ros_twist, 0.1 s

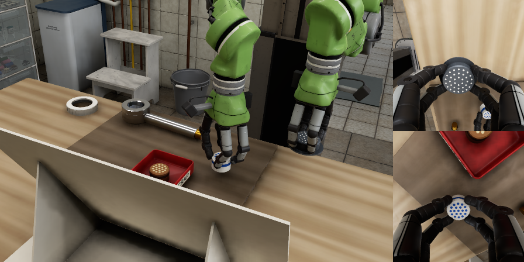R 533 50 918, 0 0 -100, -55 -83 0, 18, tips 19 -17 146, 18 17 145, -18 17 145, -18 -17 145. L 442 193 963, 0 0 -100, 100 -1 0, 36, tips 18 26 146, 18 -26 146, -18 -26 146, -18 26 146. Base. Camera 1170 334 1383, -76 -41 -51, -50 87 4

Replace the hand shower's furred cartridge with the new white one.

right_twist: {linear: {x: -0.036, y: -0.106, z: 0.127}, angular: {x: 0.00, y: 0.00, z: 0.00}}
right_gripper: {position: 0.002}
right_thumb: {thumb_x: 0.000, thumb_y: 0.000, thumb_z: 0.000}
right_index: {index_x: 0.000, index_y: 0.000, index_z: 0.000}
right_middle: {middle_x: 0.000, middle_y: 0.000, middle_z: 0.000}
right_ring: {ring_x: 0.000, ring_y: 0.000, ring_z: 0.000}
left_twist: {linear: {x: 0.000, y: 0.000, z: 0.000}, angular: {x: 0.00, y: 0.00, z: 0.00}}
left_gripper: {position: 0.021}
left_thumb: {thumb_x: 0.000, thumb_y: 0.000, thumb_z: 0.000}
left_index: {index_x: 0.000, index_y: 0.000, index_z: 0.000}
left_middle: {middle_x: 0.000, middle_y: 0.000, middle_z: 0.000}
left_ring: {ring_x: 0.000, ring_y: 0.000, ring_z: 0.000}
cmd_vel: {linear: {x: 0.000, y: 0.000}, angular: {z: 0.00}}
